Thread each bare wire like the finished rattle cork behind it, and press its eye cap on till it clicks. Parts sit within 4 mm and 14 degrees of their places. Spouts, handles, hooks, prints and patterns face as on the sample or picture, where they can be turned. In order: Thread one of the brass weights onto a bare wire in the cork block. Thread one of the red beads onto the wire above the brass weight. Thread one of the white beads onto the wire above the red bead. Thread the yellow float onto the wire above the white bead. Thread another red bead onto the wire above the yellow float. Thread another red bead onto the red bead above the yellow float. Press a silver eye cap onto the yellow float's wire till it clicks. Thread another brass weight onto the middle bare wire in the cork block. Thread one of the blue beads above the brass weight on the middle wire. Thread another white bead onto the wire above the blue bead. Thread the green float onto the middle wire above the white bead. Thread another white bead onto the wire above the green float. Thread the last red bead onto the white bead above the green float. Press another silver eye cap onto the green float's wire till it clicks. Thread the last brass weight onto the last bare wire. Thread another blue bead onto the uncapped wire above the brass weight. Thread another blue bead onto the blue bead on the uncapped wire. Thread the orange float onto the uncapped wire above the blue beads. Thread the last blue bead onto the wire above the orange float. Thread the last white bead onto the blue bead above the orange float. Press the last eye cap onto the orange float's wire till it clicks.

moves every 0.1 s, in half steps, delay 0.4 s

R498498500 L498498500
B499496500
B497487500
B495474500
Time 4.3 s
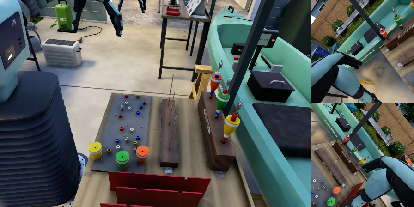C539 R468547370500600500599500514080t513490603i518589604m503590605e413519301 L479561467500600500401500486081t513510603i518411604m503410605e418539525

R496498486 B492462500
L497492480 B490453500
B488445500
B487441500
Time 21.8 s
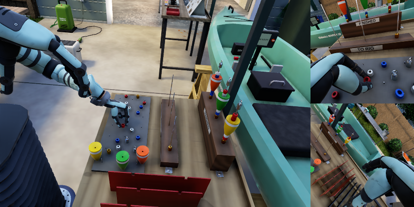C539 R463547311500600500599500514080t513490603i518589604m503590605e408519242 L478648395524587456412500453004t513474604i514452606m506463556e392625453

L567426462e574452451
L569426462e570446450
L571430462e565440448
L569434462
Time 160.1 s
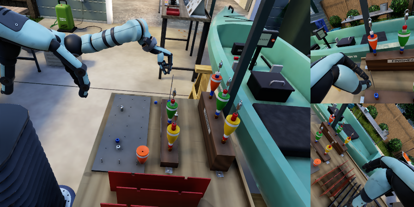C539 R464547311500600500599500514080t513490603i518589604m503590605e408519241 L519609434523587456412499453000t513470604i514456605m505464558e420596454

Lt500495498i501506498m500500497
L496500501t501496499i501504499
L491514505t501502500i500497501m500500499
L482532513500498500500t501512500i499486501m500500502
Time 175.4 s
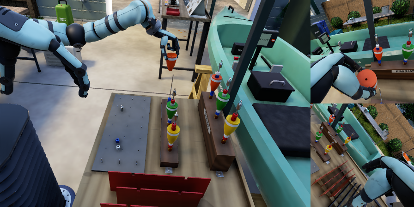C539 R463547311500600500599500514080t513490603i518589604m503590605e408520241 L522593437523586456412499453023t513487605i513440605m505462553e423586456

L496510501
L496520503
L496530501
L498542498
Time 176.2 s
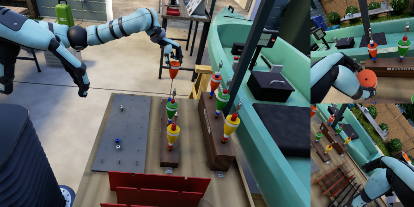C539 R463547311500600500599500514080t513490603i518589604m503590605e408520241 L526599432520586453412495453023t513487605i513440605m505462553e427586450

L496556501
L498538500
L498524500
L498512498
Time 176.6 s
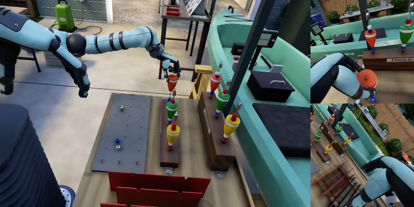C539 R464547311500600500599500514080t513490603i518589604m503590605e408520241 L526618432519586453412494453023t513487605i513440605m505462553e424594450

hold
hold
L496496501
hold
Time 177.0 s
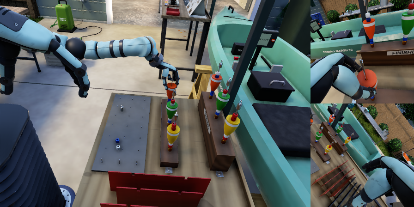C539 R463547311500600500599500514080t513490603i518589604m503590605e408520241 L526626432519586453412494453023t513487605i513440605m505462553e423598448

Lt499489498
hold
hold
L498496498
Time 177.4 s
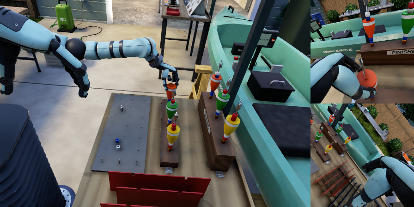C539 R463547311500600500599500514080t513490603i518589604m503590605e408520241 L526626432519586453412495453023t513487605i513440605m505462553e423598448

hold
hold
Lt502489499
hold
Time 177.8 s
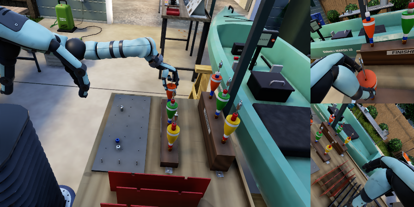C539 R463547311500600500599500514080t513490603i518589604m503590605e408520241 L526626432520586453412495453023t512487605i513440605m505462553e423598448

hold
L496496501t501491499i501508499
L494496503t500497500i500503500
Lt500501500i500499500
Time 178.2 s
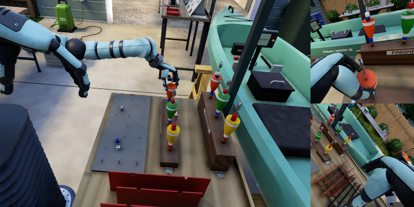C539 R464547311500600500599500514080t513490603i518589604m503590605e408520241 L526626432519586453412495453023t512487605i513440605m505462553e423598448

Lt500502500
L496494503t499502500i500499500
L494490503t499502500i500498500
L491486505t500505500i500493500m500500501
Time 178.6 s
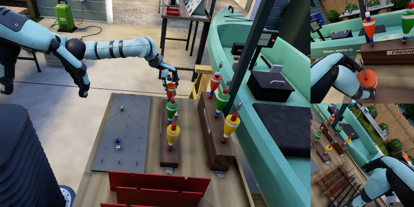C539 R464547311500600500599500514080t513490603i518589604m503590605e408520241 L526626432520586453412495453024t513487605i513439606m505462553e422598448

L485482508t500506500i500491500m500501505
L468476505t501503500m500500505
L451474497m500500505
L432482477500500498500t500499500m500500505
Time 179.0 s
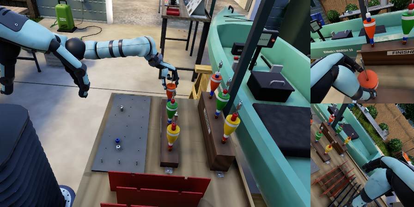C539 R464547311500600500599500514080t513490603i518589604m503590605e408520241 L525625433520586453412495453028t512490605i513437606m505462553e422598449

L419492457
L415502443502502500500
L418512435502502500500m500500501
L422516432
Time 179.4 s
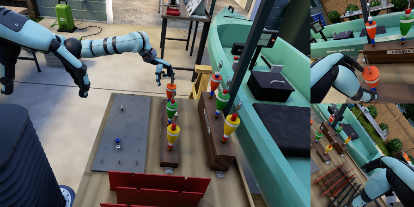C539 R464547311500600500599500514080t513490603i518589604m503590605e408520241 L517621433520586454412495453035t513494605i513429606m505463559e418600454

L424520432500500500500
L425524430
L429526427500502498500
L429526427e473534482
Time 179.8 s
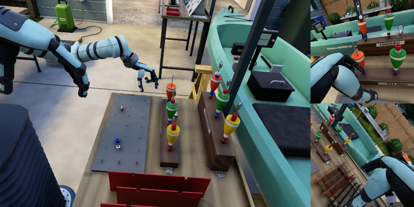C539 R463547311500600500599500514080t513490603i518589604m503590605e408520241 L499622420522587455412497453034t512493605i513429606m505463562e406609459

L431528429
L438532432500500500500
L444532435502500500500
L456530450
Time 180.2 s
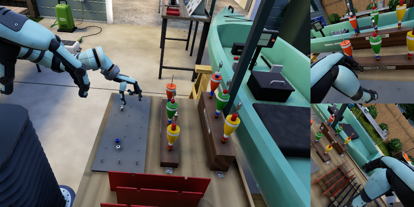C539 R463547311500600500599500514080t513490603i518589604m503590605e408520241 L486627407523587455412499453034t512493605i513429606m505463562e399618456

L471526464500502500500
L485514482
hold
hold
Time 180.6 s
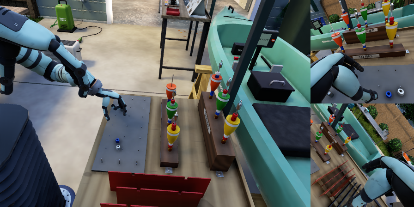C539 R463547311500600500599500514080t513490603i518589604m503590605e408520242 L471635390524587456412500453034t512493605i513429606m505463562e393626450

hold
hold
hold
L505510493t500496500i500504500
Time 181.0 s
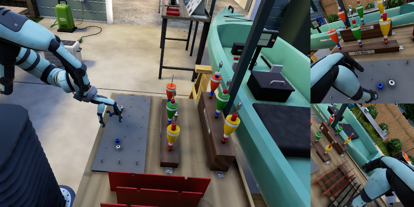C539 R464547311500600500599500514080t513490603i518589604m503590605e408520242 L468639387523587456412500453034t512493605i513429606m505463562e390629447

L512526486
L516538482i500504500
L517546477t500497500i500505500
L514544482t500497500i500505500e507502491
L508538489t500496500i500506500e503500495
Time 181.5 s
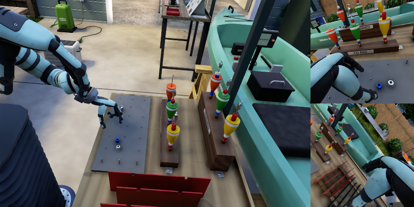C539 R463547311500600500599500514080t513490603i518589604m503590605e408520242 L469641386523587456412500453032t512491605i513431606m505463562e391629446

L505528495t500496500i500506500e499500496
L501518496t500496500i500506500e500500498
L500510498t500495500i500507500
L498506500t500495500i500507500
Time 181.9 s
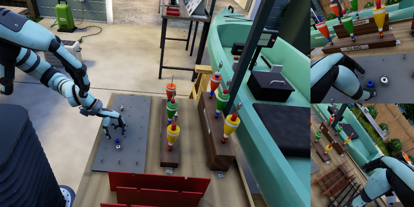C539 R464547311500600500599500514080t513490603i518589604m503590605e408520242 L473651381523587456412500453025t513488605i513436606m505463562e392630443

Lt500495500i500507500
Lt500494500i501507500
Lt500494500i501507500
Lt500494500i501507500
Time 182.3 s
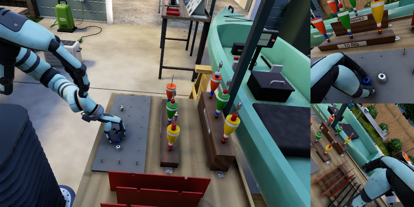C539 R463547311500600500599500514080t513490603i518589604m503590605e408519241 L474655380523587456412500453018t513484605i513443606m505463562e392630443

Lt500494499i501507499
Lt500496499i501506498
Lt500492497i501509496m500500498
Lt501487496i502512495m500500497
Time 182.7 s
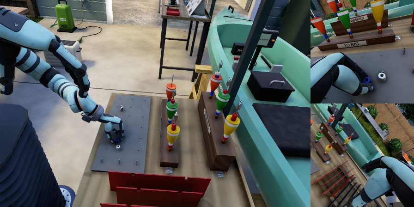C539 R463547311500600500599500514080t513490603i518589604m503590605e408519241 L474655381523587456412500453007t513477605i513452606m505463562e392630443

hold
Li502511496m500500497
hold
L500490502m500500497
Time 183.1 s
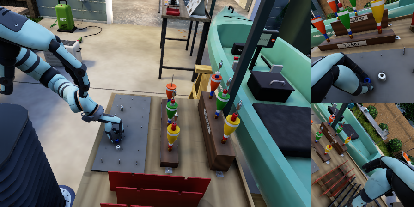C539 R464547311500600500599500514080t513490603i518589604m503590605e408519241 L474655381523587456412500453005t513476605i514454606m505463561e392630443

L501480504
L505468509
L513456518m500500498
L527442533
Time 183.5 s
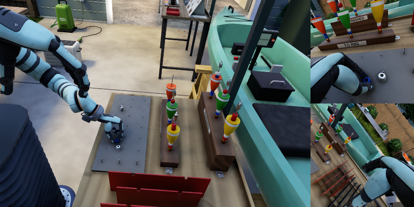C539 R463547311500600500599500514080t513490603i518589604m503590605e408519241 L474655381523587456412500453005t513476604i514454606m505463558e392630443

L537434547e532468528
L544432556m500499498e537460533
L549434560e535458533
L551436563e533456532
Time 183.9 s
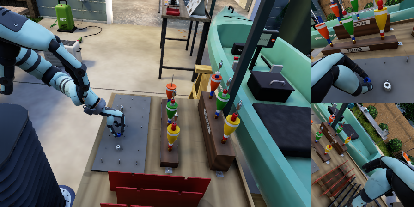C539 R463547311500600500599500514080t513490603i518589604m503590605e408519241 L476648384523587456412500453005t513476604i514454606m505463555e393629443

L552436565e530454528
L552440565e530454526
L554442565
L556444567
